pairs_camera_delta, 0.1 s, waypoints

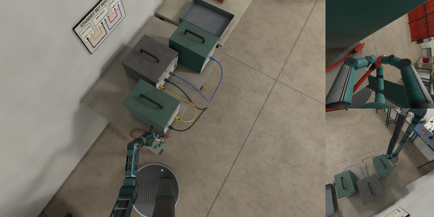R -6 238 1179, 82 22 52, 22 73 -65, 16, tips 0 -18 151, 10 6 149, -16 9 152. Base. Camera 2102, -3 -29 -96

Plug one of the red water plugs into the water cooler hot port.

position x=+0 y=-3 z=-10 rotation rx=+0.0 ry=-0.2 rz=-0.9 grip=-15 thumb thumb_x=+0 thumb_y=+8 thumb_z=-4 index index_x=-2 index_y=-2 index_z=-2 middle middle_x=+11 middle_y=-11 middle_z=-7 | base forward=+0 left=+0 turn_left=+0.0
